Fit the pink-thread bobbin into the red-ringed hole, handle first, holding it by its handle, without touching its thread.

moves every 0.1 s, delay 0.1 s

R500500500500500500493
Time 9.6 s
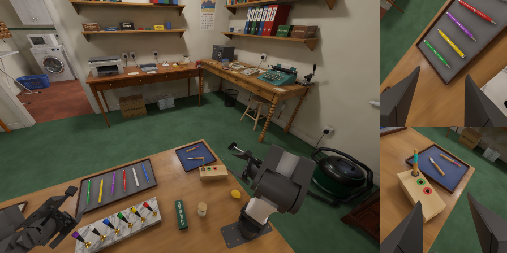C536 R554639364436548561543456579075 L398641319487571569578550462075

R499499506499499498500
R497497515498497495492
R490494529496494491500
R482490545495489487493
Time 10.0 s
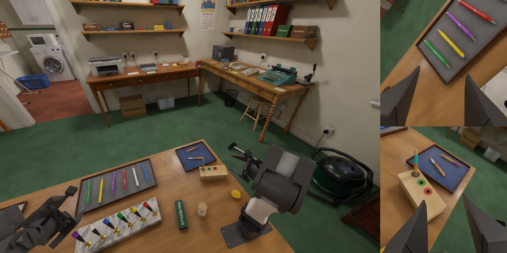C536 R552639365435548559541457580060 L398641319487571569578550462075

R472488559497485484500
R463488568501481483500
R455494571506477483500
R450502570512474483500
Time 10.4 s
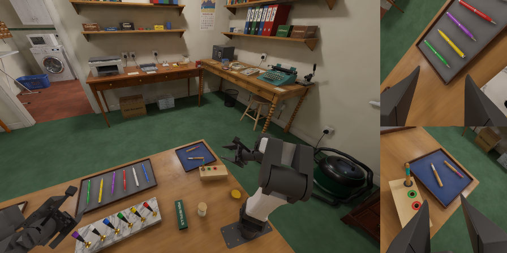C536 R543634379431556546520453586053 L398641319487571569578550462075

R450515563511472483500
R452530552505471482500
R455542542496470481500
R460551532485470478500
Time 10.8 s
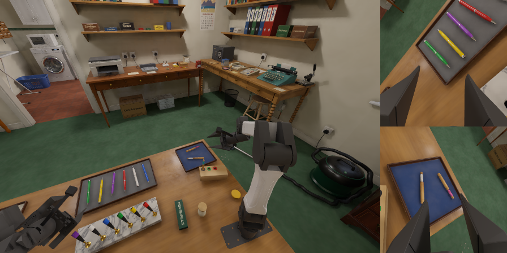C536 R527636397428561532490445583053 L398641319487571569578550462075

R466555523478472478500
R473554514474476478500
R481548505475481481500
R488540500478486484500
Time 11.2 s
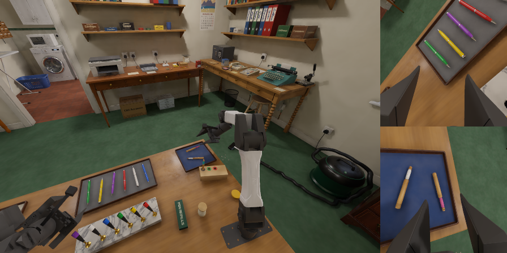C536 R516647411434575509463457582053 L398641319487571569578550462075

R493530498483490488500
R496522499
R498516499493495494500
R498512499
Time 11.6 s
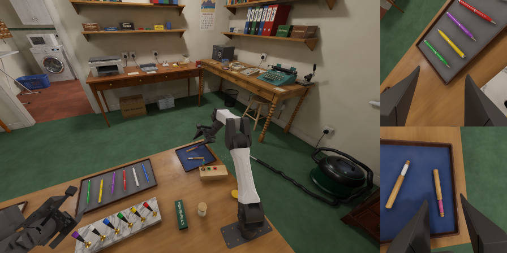C536 R513655414441580494452471583053 L398641319487571569578550462075

R498510498497497497500
hold
hold
hold
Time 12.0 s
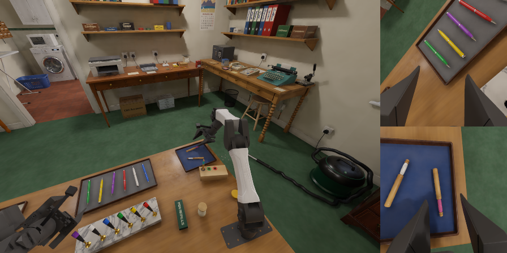C536 R513655414442581492451473583053 L398641319487571569578550462075

R498509498499498498474
R493507498500501497500
R487504497500504495500
R482507492498505494500
R480508487495504493500
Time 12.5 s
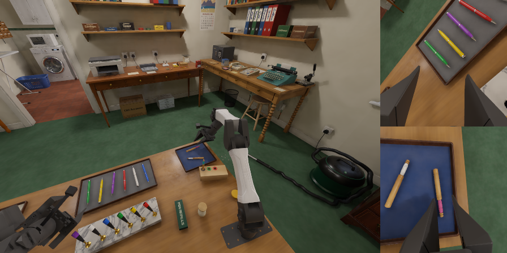C536 R512656414442581492452474584027 L398641319487571569578550462075

R483510487493503492500
R488516489490501491500
R495520492488501491500
R499524495487501492500
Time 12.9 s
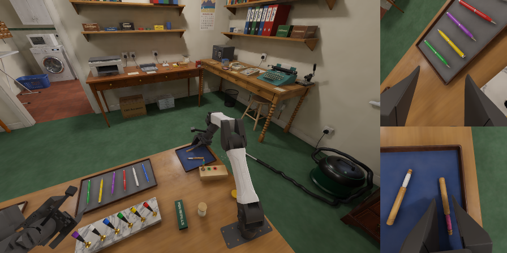C536 R507661410446583486452483586027 L398641319487571569578550462075

R500527498489501493500
R501528496
hold
R500515496
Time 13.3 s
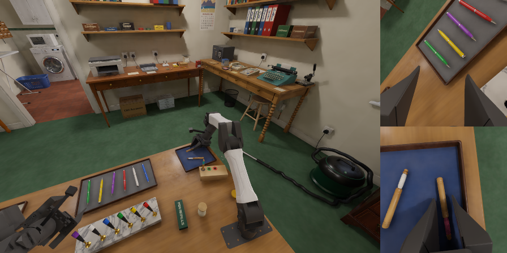C536 R506665410449584481452491587027 L398641319487571569578550462075

hold
hold
R499499499500499497500
R499486502503499497480
R499484502504499498500
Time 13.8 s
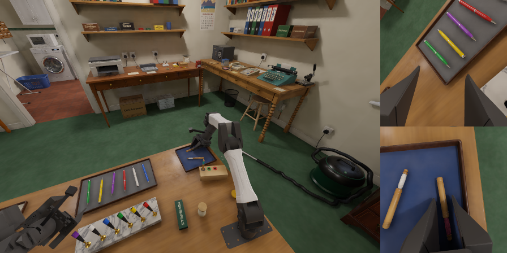C536 R506665410449584480453492588027 L398641319487571569578550462075

R498484502
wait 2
R498488501503500498497
R498488501503500498497
R498488501503500498497
hold
R498486501
R500478501505499499500
R502470503509497499500
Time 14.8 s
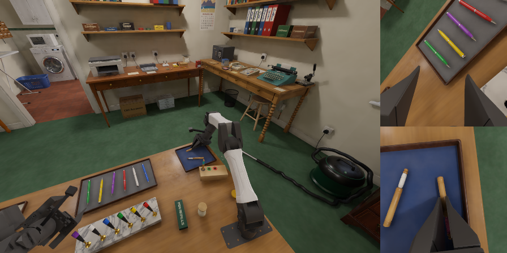C536 R507664411450585481452492588009 L398641319487571569578550462075

R502469510521493499500
R501468517535489499500
R502465517546487499500
R502464515552486498500
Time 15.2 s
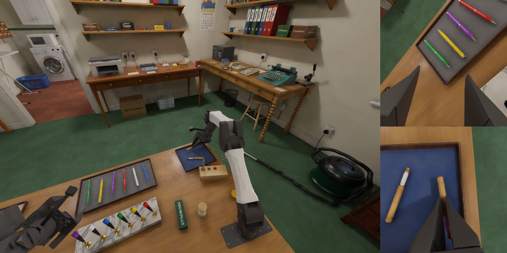C536 R507659411451586488449483585009 L398641319487571569578550462075

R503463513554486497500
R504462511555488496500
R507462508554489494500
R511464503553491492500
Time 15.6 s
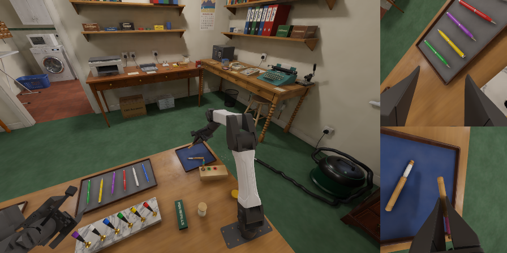C536 R509651409452586517441454566009 L398641319487571569578550462075

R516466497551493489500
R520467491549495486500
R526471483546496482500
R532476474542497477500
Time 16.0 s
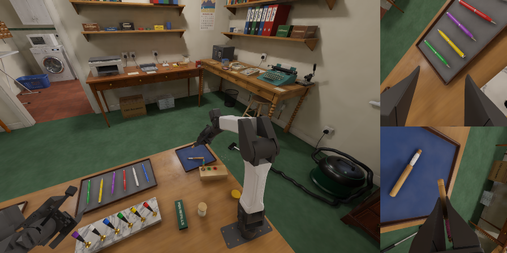C536 R514645403457578546433438541009 L398641319487571569578550462075

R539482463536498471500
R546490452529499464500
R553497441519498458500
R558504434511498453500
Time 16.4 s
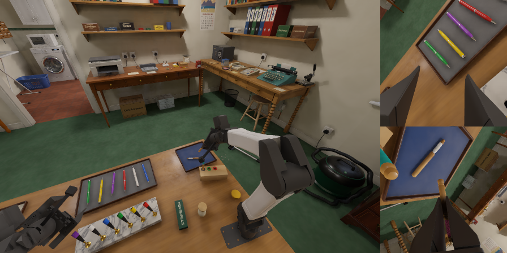C536 R522640390471568567419445521009 L398641319487571569578550462075

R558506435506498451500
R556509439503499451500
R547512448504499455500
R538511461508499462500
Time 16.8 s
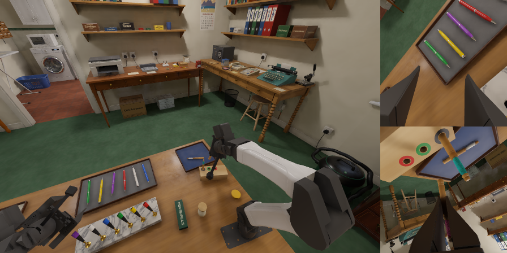C536 R532637374492566575404474513009 L398641319487571569578550462075

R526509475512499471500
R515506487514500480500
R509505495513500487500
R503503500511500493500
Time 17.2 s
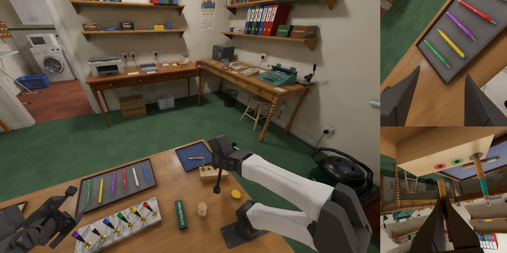C536 R538640365505560580400498508009 L398641319487571569578550462075

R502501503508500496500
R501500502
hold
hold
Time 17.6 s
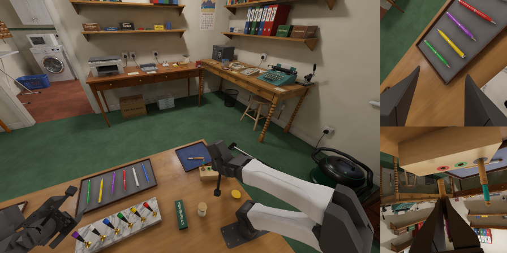C536 R538641365506555583400501507009 L398641319487571569578550462075

hold
R502501500502500499500
hold
R502501500
R501501501
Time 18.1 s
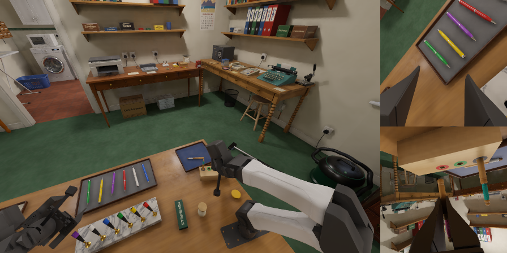C536 R538641365506555584400501507009 L398641319487571569578550462075

R495505506503497503500
R490509510504495506500
R491515511504494506500
R493518509
R497516506501496503500
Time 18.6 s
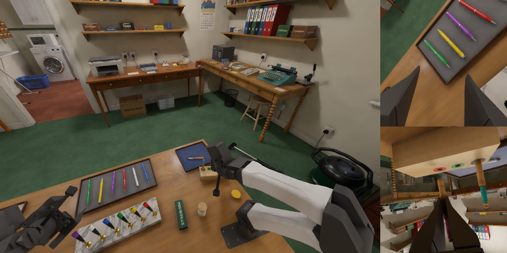C536 R537643366504553585400498506009 L398641319487571569578550462075

R499513503
R499509501500498501500
hold
hold
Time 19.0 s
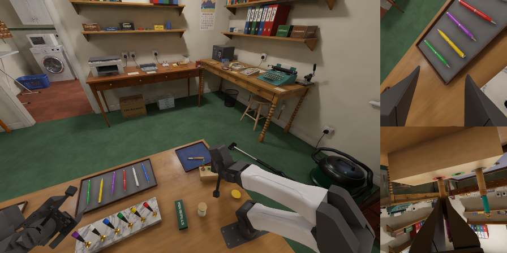C536 R537646367501553585400496504009 L398641319487571569578550462075

hold
R499498504501502501500
R498494507502504502500
R499501504501504502500
R499508501499502502500
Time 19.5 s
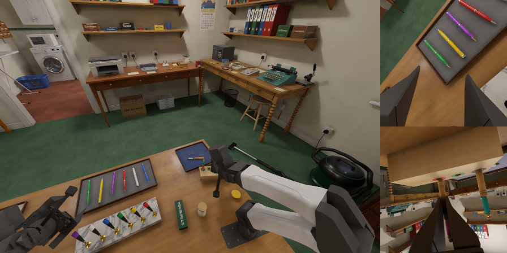C536 R537647367501553585400496504009 L398641319487571569578550462075

R500512498498502501500
R500516497497501501500
R500520496
R502524495
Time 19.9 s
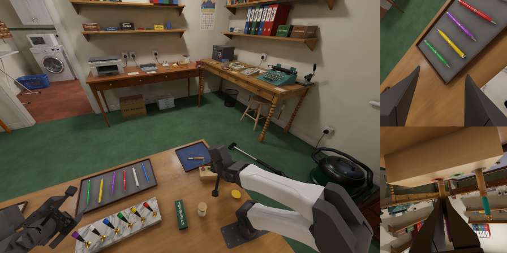C536 R536647368502552585400495505009 L398641319487571569578550462075

R502527494
R503530492
R502532491
R502532489493499498500
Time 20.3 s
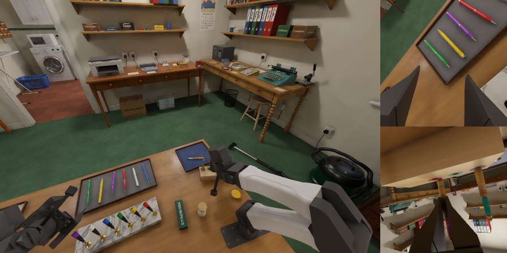C536 R536647370502549587400492506009 L398641319487571569578550462075

hold
hold
hold
hold
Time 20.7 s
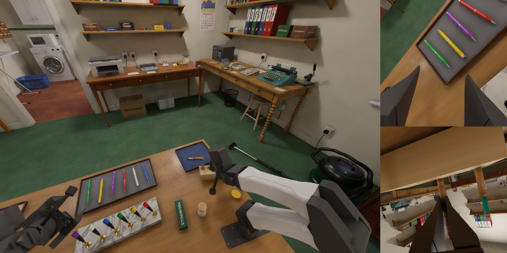C536 R535648371502546589401491507009 L398641319487571569578550462075

hold
R504513489492498496500
R504496493494498495500
R505492494493498493500
R506491494492498492500
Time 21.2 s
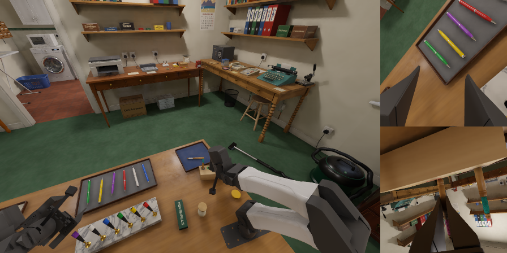C536 R535647371502545589401490507009 L398641319487571569578550462075

R504488498
R502489500
R501492500
R501495500498499498500
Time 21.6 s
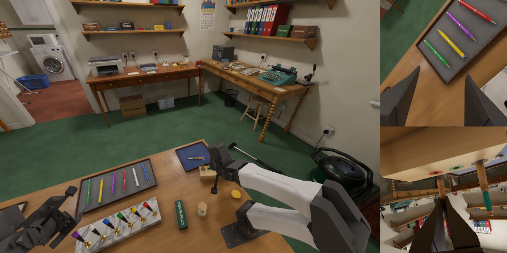C536 R536644371504549587400495507009 L398641319487571569578550462075

hold
hold
R500503500500499499500
R501507499
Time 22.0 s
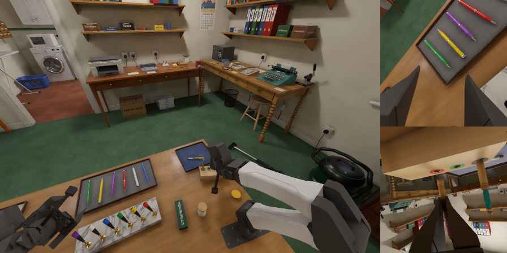C536 R537644370504550586400497507009 L398641319487571569578550462075

R501510498
R502512498500499498500
R502512497
hold
hold
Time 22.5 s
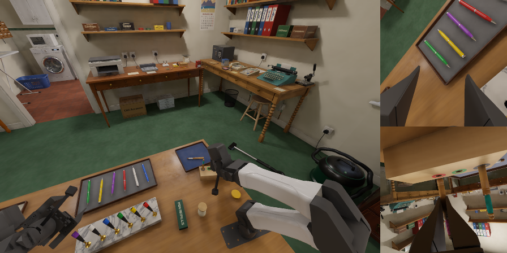C536 R537646369504551586400497507009 L398641319487571569578550462075

hold
R499503501501500500500
R498503501502500501500
R498505501502500502500
R499507500
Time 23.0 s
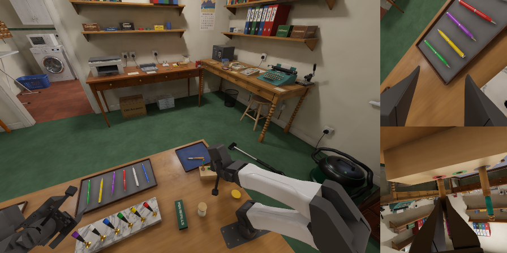C536 R537646370504550586400497506009 L398641319487571569578550462075

R500509499
R500509499
hold
R499505500
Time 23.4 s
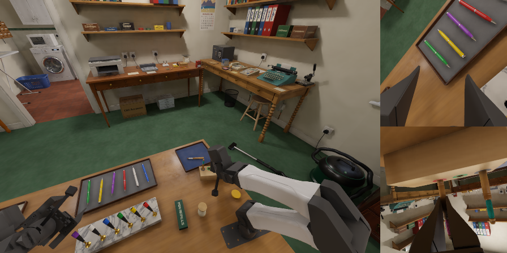C536 R537648369504550587400496506009 L398641319487571569578550462075

hold
hold
R500506499503501500500
R501507499505502499500
R501510498506501499500
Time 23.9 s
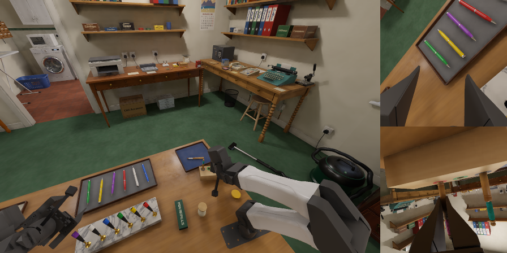C536 R537648369504549587400496506009 L398641319487571569578550462075

R502510499507501498500
R501510499506500499500
R501510500505499500500
R500508501504498500500
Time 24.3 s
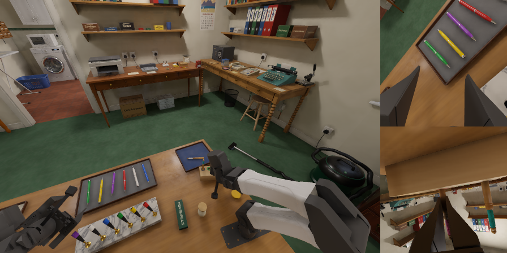C536 R537651369504546589400496506009 L398641319487571569578550462075

R500506501
R500504501
hold
hold
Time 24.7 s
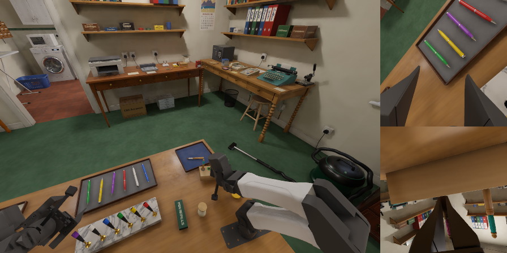C536 R537653369503544590400496506009 L398641319487571569578550462075

hold
R499503500501499499518
hold
hold
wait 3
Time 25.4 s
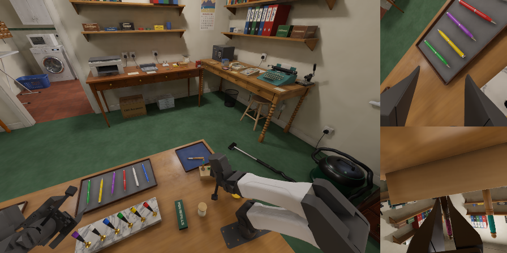C536 R537653369503543590400496505024 L398641319487571569578550462075

R503503496499500498507
R511499483496504496500
R518492470493507494515
R521478462494508493500
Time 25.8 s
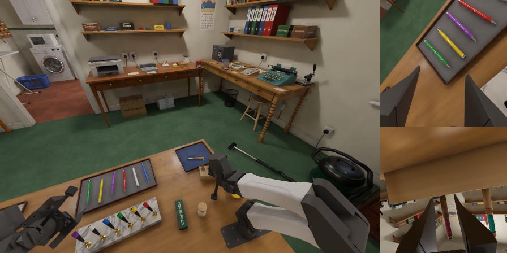C536 R537653369503543590400495505034 L398641319487571569578550462075

R519463462496508494519
R515452467500506497500
R512451472501505498507
R508457478501503499500
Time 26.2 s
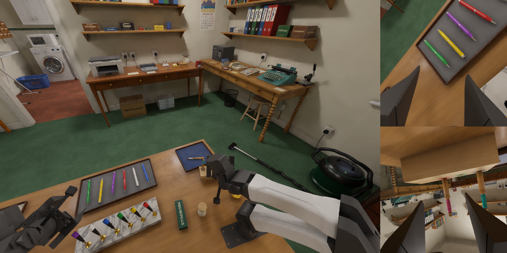C536 R537644360504545589400496507068 L398641319487571569578550462075

R505465485501502499500
R503475491502501500500
R502483496
R502490498
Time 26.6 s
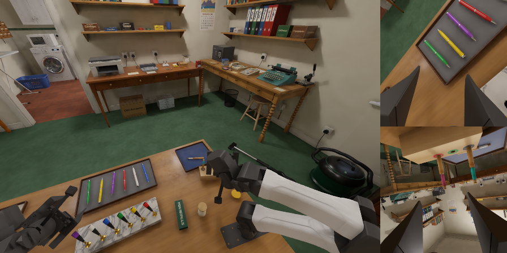C536 R536633355502543590400494506075 L398641319487571569578550462075

hold
R501491500502501501500
hold
hold
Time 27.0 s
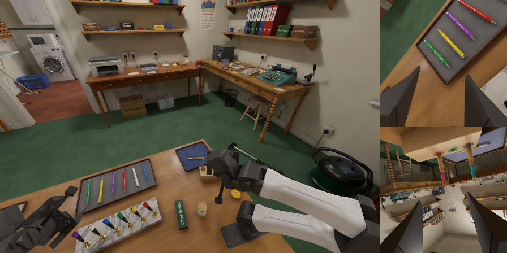C536 R537632355503543590400495506075 L398641319487571569578550462075

hold
hold
hold
hold
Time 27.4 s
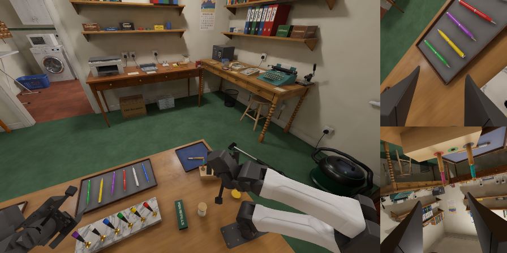C536 R537632355503543590400495506075 L398641319487571569578550462075

hold
hold
hold
hold
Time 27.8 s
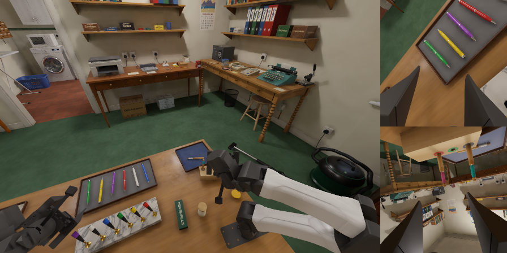C536 R537632355503543590400495506075 L398641319487571569578550462075

done
